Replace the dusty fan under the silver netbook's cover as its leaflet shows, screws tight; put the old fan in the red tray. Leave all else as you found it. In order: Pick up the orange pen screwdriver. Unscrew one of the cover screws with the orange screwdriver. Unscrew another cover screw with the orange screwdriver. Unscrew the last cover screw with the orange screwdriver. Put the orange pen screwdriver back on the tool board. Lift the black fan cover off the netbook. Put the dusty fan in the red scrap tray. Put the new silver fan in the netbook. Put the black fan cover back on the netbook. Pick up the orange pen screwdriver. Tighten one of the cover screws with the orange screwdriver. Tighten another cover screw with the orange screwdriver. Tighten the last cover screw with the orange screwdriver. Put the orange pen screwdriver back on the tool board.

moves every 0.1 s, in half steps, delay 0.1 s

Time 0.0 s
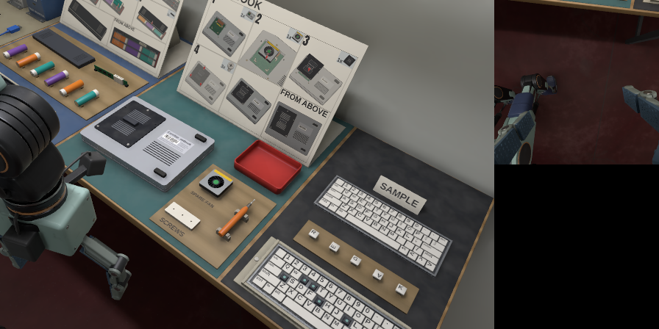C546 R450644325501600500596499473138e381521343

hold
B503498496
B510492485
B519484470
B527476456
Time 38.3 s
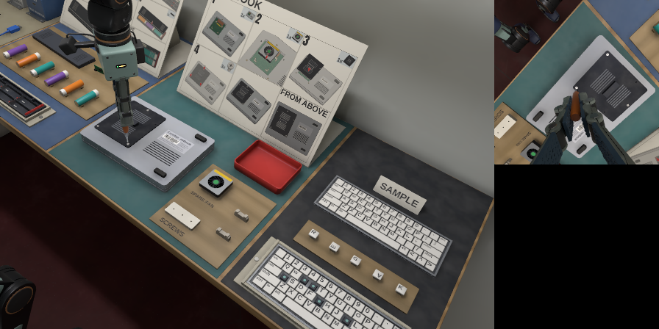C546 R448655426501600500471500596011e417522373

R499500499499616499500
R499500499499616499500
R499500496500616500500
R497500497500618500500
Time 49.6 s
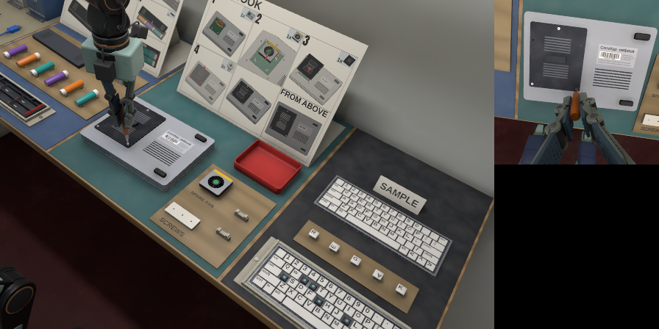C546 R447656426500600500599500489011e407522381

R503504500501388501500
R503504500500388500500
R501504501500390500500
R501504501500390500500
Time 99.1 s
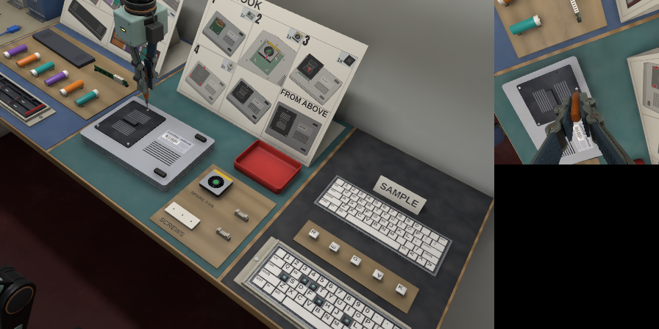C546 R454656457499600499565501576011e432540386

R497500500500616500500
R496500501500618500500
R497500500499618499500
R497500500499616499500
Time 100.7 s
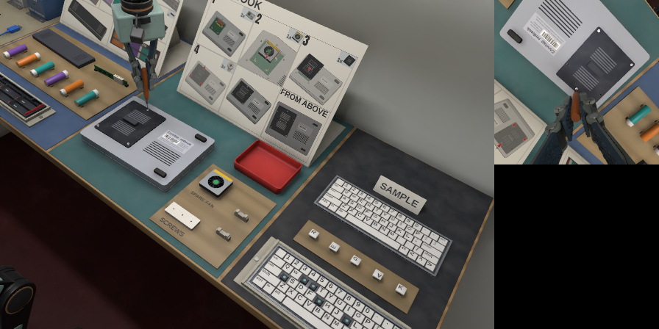C546 R454656458501600499405501470011e404537404

R503500500500608500500
R501502501500568500500
R500500500499524499500
hold
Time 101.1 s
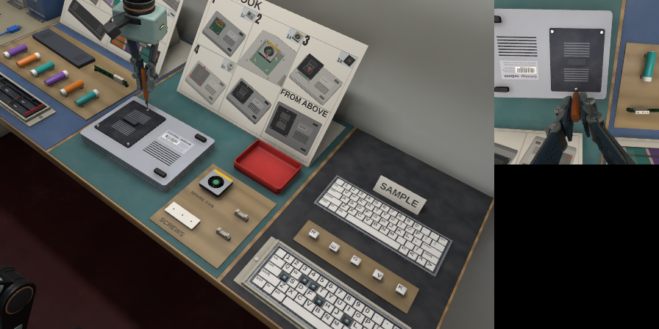C546 R454656458500600499405500531011e399540408

hold
R500504500501500501500
R500508500
R501512499501500501500
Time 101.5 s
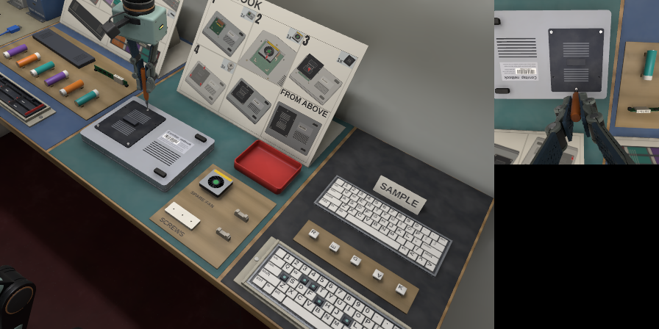C546 R454656458500600499406500533011e399540408

R500512500501490501500
R499508499501450501500e519494488
R497508500500406500500e526490481
R497508500500386500500
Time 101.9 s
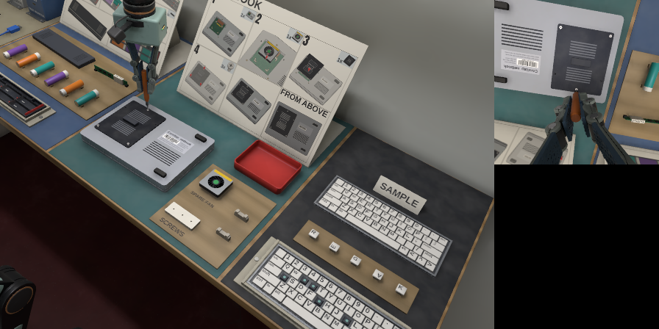C546 R454657458500600499400500508011e401540407

R496508498500382503500
R497508497500382503500
R497508497500382503500
R497508497500380503500
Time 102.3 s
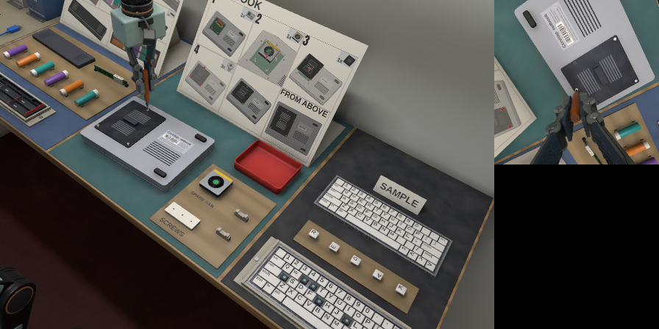C546 R454657458501600499431500428011e407538402

R499508496500380503500
R500508497500380503500
R500508497499380501500
R500508497500380500500
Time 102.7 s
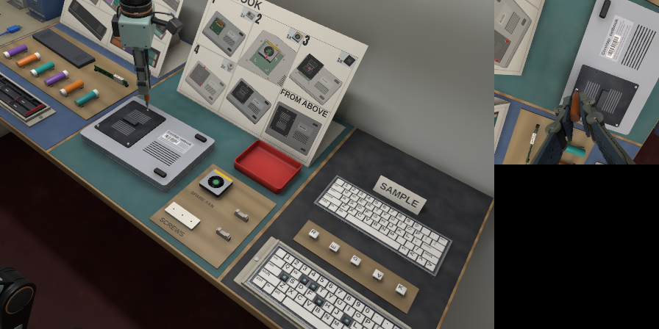C546 R453657457501600500513500401011e413536398

R502508496501380501500
R502508496500382503500
R503508497499382501500
R501508499499380501500
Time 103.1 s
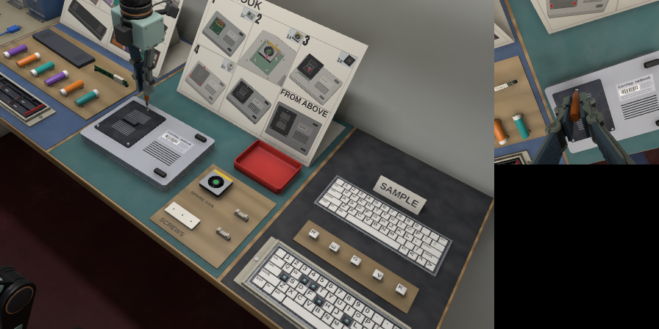C546 R454657457501600501585500448011e420536393

R504508499499380501500e543512476
R504508499501382501500
R504508499501380501500
R503506500500380500500
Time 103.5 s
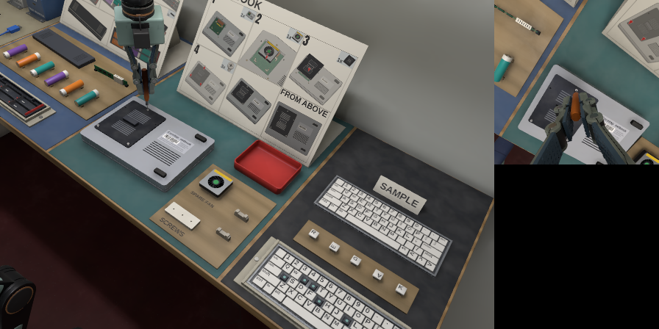C546 R454657456500600501594500534011e428538388

R501506501499380501500
R501506501499382501500
R501506501501382501500
R501506501501382501500
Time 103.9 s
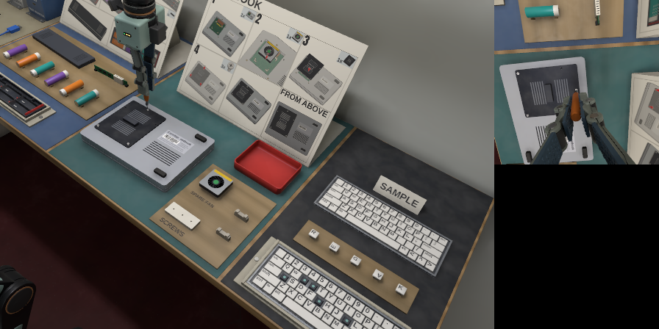C546 R454657457500600500532500595011e435541385

R501506501501380501500
R501506501501380501500
R500504503501388501500
R501496501500428500500
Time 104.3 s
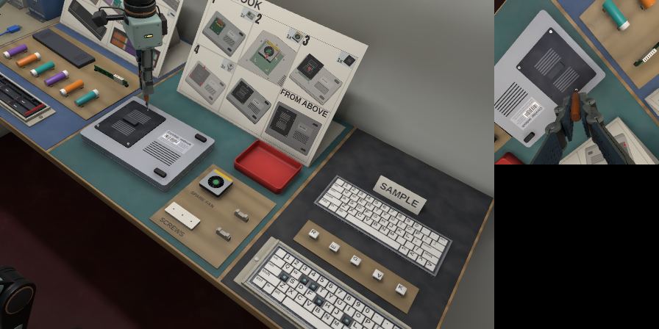C546 R454657457499600500456500590011e442546381

R501486501500484500500
R501486499500546500500
R500494497500594500500e481482506
R499500499500614500500
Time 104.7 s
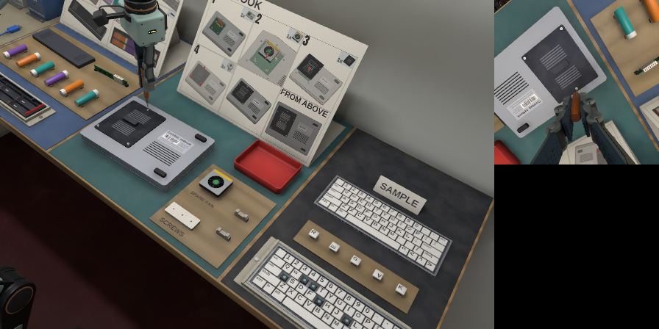C546 R455655457499600500452500587011e442546380

R499500499499616499500
R500500497499616499500
R499500499499616499500
R500500497499618499500
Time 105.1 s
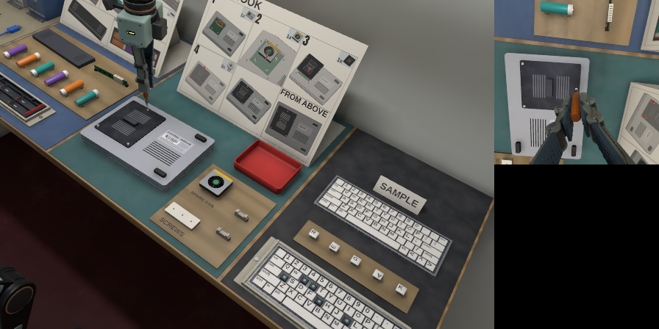C546 R454655457499600500526500596011e436541383

R499500499499618499500
R497500500501618499500
R497500500501616499500
R496500498499618499500
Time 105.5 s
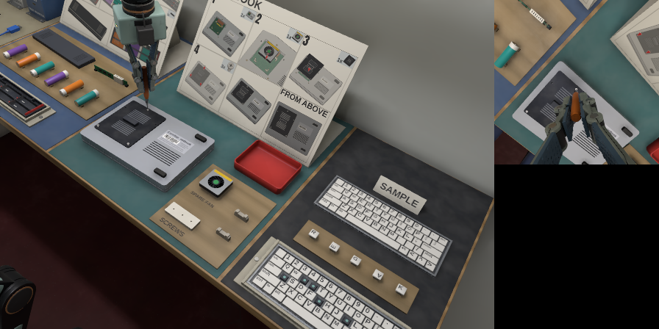C546 R454655456500600501596500529011e429538387

R497500500499618499500
R499500501499616499500e474496516
R499500501500616500500
R499502501500618500500
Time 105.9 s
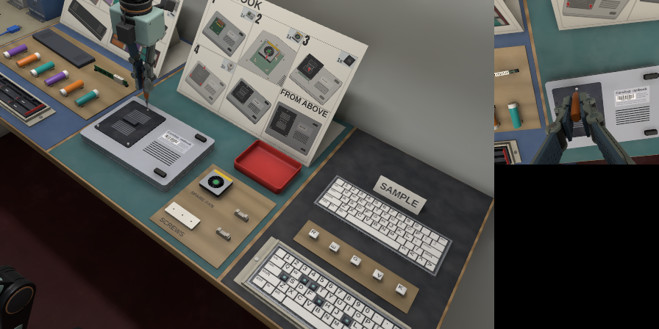C546 R454655457501600500583499444011e422536391

R497500503500618500500
R499500501499618499500
R501500501499616499500
R500502503500616497500
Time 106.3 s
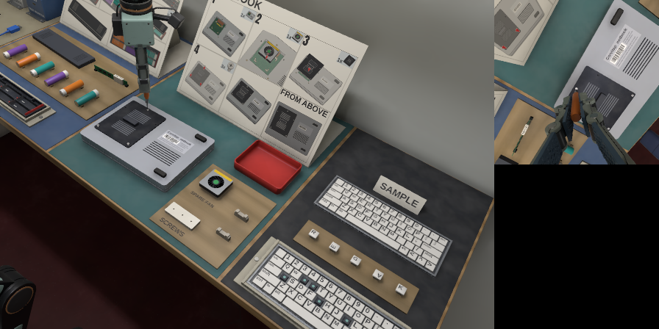C546 R453656457501600500508500400011e415535396

R500502503500618497500
R501500501500616500500
R501500501500616500500
R501500501499616499500
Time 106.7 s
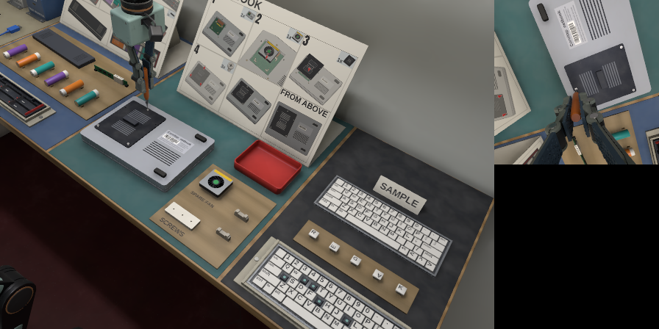C546 R454656457500600499427500431011e409537401

R503500500499618499500
R503500500499618499500
R503500500500608497500
R500500500500568497500
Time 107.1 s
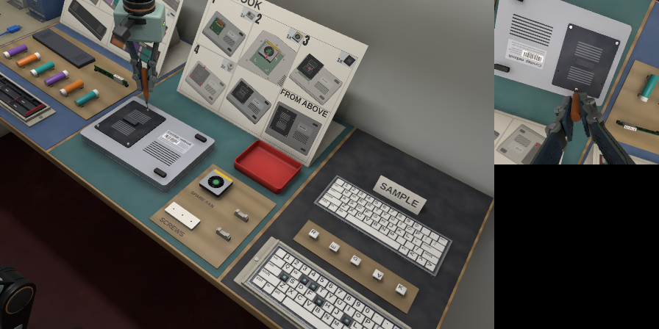C546 R454656458500600499401500512011e403539405

R500502500500524500500
hold
hold
R500502500499500501500
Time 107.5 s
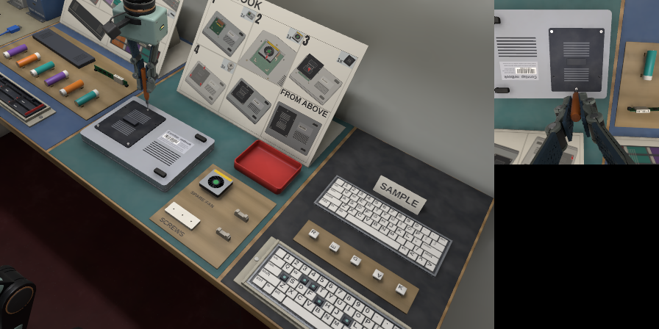C546 R454656458500600499405500532011e400540407

R500506500
R500510500
R500510500500492500500
R499506499500450500500
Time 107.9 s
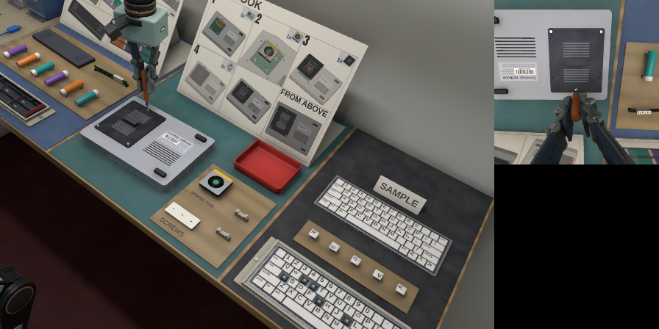C546 R454657458499600498405500532011e401541407

R497508500501406501500
R497508500501386501500
R497508500501380501500
R499508499499380501500
